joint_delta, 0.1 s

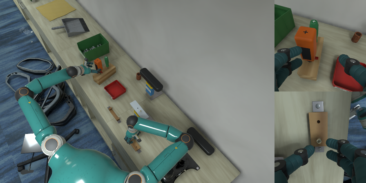R joints 111 55 -76 126 92 -86 -56, 381 -75 69, -1 0 -100, -87 49 1, 19, tips 0 -18 146, 12 18 147, -12 18 147. L joints 132 93 -109 96 -103 28 -54, 702 374 229, 82 -13 -56, -17 -99 0, 62, tips 0 40 145, 12 -39 147, -12 -39 146. Torso joints 376. Base. Camera -114 -312 1355, 54 23 -81, 41 -91 1

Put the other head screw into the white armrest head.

R500500500500500500500499t500500500i500500500m500500500 L445512519432714411232499i500499500m500499500
